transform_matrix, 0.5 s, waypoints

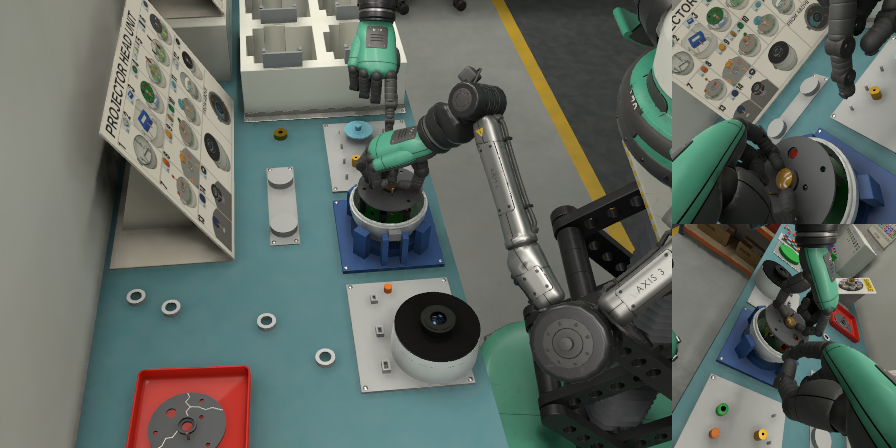R 470 -164 930, 0 5 -100, 3 100 5, 0, tips 33 78 95, 29 110 121, 5 40 63, -10 37 59, -22 38 54. L 456 6 898, 4 1 -100, -98 21 -3, 10, tips 17 -29 107, 18 -64 108, 6 -44 66, -10 -41 59, -22 -40 54. Base. Camera 502 860 1672, 3 -71 -71, -100 -4 0
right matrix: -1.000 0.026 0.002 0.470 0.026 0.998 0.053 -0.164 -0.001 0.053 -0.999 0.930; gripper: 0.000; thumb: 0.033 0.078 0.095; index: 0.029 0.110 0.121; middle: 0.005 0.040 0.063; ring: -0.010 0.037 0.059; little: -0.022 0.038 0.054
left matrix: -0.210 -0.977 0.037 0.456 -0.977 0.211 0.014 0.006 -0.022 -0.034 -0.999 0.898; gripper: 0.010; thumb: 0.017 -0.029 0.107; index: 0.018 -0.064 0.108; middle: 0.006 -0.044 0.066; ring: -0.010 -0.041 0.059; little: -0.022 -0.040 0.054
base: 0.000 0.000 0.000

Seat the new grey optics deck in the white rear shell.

right thumb: 0.034 0.078 0.095; little: -0.022 0.038 0.055
left matrix: -0.210 -0.977 0.038 0.456 -0.978 0.210 0.015 0.006 -0.023 -0.034 -0.999 0.887; gripper: 0.000; thumb: 0.017 -0.031 0.106; index: 0.019 -0.060 0.106; ring: -0.010 -0.042 0.059; little: -0.021 -0.041 0.053
